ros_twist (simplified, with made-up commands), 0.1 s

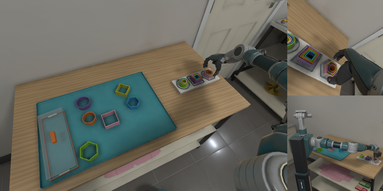R 327 -761 881, 0 0 -100, 90 -44 0, 68, tips 15 5 124, 24 87 125, 6 88 126, -10 42 59, -22 41 53. Base. Camera 231 10 1493, 36 -47 -80, -77 -64 3

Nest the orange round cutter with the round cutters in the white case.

twist: {linear: {x: 0.068, y: 0.154, z: 0.083}, angular: {x: 0.00, y: 0.00, z: 0.20}}
gripper: {position: 0.070}
thumb: {thumb_x: 0.000, thumb_y: 0.000, thumb_z: 0.000}
index: {index_x: 0.000, index_y: 0.000, index_z: 0.000}
middle: {middle_x: 0.000, middle_y: 0.000, middle_z: 0.000}
ring: {ring_x: 0.000, ring_y: 0.000, ring_z: 0.000}
little: {little_x: 0.000, little_y: 0.000, little_z: 0.000}
cmd_vel: {linear: {x: 0.000, y: 0.000}, angular: {z: 0.00}}
